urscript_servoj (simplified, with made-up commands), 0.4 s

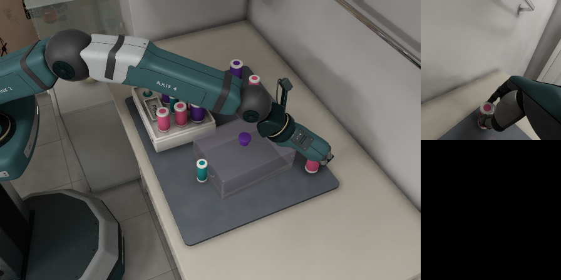R joints 18 55 53 25 45, 840 -216 79, 41 32 -86, 61 -79 0, 14, tips 15 26 124, 16 68 126, 6 43 73. Torso joints 475. Base. Camera 498 -725 773, 12 64 -76, 99 -17 1
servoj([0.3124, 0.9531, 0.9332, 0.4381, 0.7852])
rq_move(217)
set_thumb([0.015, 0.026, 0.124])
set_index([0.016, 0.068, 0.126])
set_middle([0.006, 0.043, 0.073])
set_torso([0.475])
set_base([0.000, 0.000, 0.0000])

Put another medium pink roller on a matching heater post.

servoj([0.3014, 0.8107, 0.9758, 0.5363, 0.7872])
rq_move(254)
set_thumb([0.016, 0.037, 0.121])
set_index([0.016, 0.056, 0.122])
set_middle([0.006, 0.043, 0.069])
